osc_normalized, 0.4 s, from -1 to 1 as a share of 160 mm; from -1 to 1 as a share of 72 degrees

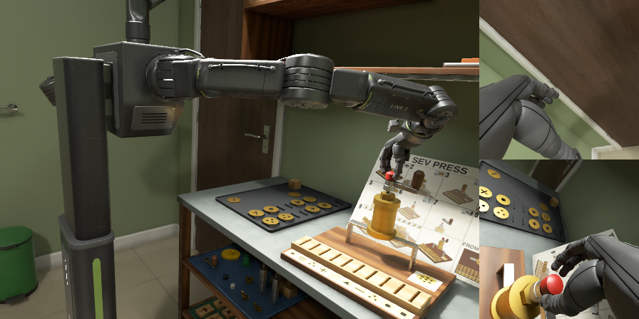R 507 -535 1097, 0 1 -100, 57 82 1, 33, tips 13 17 105, 20 61 105, 5 62 105, -8 34 55, -18 33 49. L 295 608 1241, 31 14 -94, -85 -40 -34, 81, tips 13 10 103, 18 -89 104, 3 -90 105, -11 -90 102, -24 -88 86. Base. Camera -287 -917 1304, 60 76 -24, 79 -60 6

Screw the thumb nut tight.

[-0.002, 0.000, 0.001, 0.000, 0.000, 0.000, 0.43, -0.001, 0.037, 0.000, 0.000, -0.032, 0.000, 0.000, -0.027, 0.001, 0.000, -0.002, 0.007, -0.001, 0.000, 0.006, -0.002, 0.001, 0.000, 0.000, 0.000, 0.000, -1.00, 0.000, 0.000, 0.000, 0.000, 0.000, 0.000, 0.000, 0.000, 0.000, 0.000, 0.000, 0.000, 0.000, 0.000, 0.000, 0.000, 0.000, 0.000]
